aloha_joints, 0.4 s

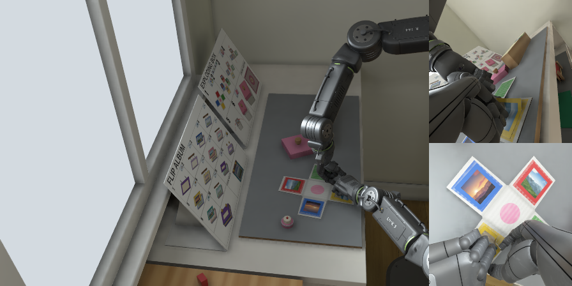R joints 84 6 -121 75 107 -68 76, 407 10 815, -79 7 -61, 58 -22 -78, 13, tips 13 26 105, 12 66 105, 6 37 62, -9 33 54, -18 33 50. L joints 21 45 -68 112 3 -20 37, 397 33 781, 26 -33 -91, -57 71 -42, 0, tips 17 -37 67, 14 -44 106, 5 -37 63, -9 -34 55, -19 -32 50. Torso joints 742. Base. Camera 391 1156 1901, 26 -73 -63, -96 -25 -10
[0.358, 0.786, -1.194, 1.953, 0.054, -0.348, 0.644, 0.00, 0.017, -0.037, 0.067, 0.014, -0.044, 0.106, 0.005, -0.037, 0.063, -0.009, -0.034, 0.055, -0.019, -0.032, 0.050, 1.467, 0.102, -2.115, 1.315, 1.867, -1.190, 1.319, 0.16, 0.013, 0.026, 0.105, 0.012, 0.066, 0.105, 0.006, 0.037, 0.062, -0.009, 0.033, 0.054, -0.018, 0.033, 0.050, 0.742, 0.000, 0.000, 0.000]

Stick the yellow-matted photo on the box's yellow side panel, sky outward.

[0.349, 0.776, -1.191, 1.942, 0.043, -0.362, 0.642, 0.00, 0.018, -0.038, 0.068, 0.015, -0.036, 0.103, 0.005, -0.037, 0.063, -0.009, -0.033, 0.056, -0.018, -0.032, 0.051, 1.486, 0.110, -2.107, 1.326, 1.872, -1.205, 1.322, 0.00, 0.013, 0.025, 0.105, 0.015, 0.041, 0.100, 0.006, 0.037, 0.062, -0.009, 0.033, 0.054, -0.018, 0.032, 0.050, 0.742, 0.000, 0.000, 0.000]
